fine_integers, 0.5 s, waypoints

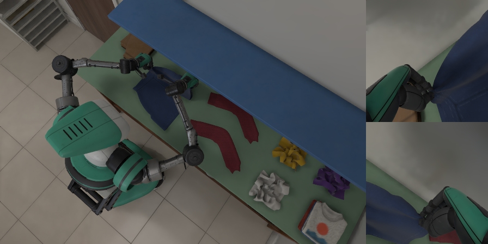R 670 -130 154, 18 -1 -98, 98 0 18, 0, tips 16 31 124, 21 46 124, 4 44 124, -12 47 122, -28 49 110. L 643 141 82, 18 0 -98, -98 1 -18, 0, tips 19 -41 123, 22 -54 127, 5 -49 126, -12 -47 122, -27 -49 109. Base. Camera 237 -425 1219, 21 17 -96, 61 -79 0
66986,-13016,15374,21188,21221,1898,0,1628,3123,12392,2117,4600,12420,384,4436,12401,-1245,4667,12182,-2799,4917,10959,64265,14071,8235,-21220,21390,-1907,0,1878,-4089,12277,2185,-5408,12671,535,-4922,12621,-1239,-4709,12193,-2749,-4904,10900,0,0,0

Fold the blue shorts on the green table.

64157,-13095,15839,21111,21139,2087,0,2013,7203,10289,1757,2481,11278,548,3542,11865,-1245,4662,12183,-2792,4914,10959,62826,14024,8458,-21133,21310,-2125,0,2105,-7599,10227,1847,-2631,11299,516,-3644,11849,-1240,-4777,12197,-2767,-4948,10900,-4,0,0
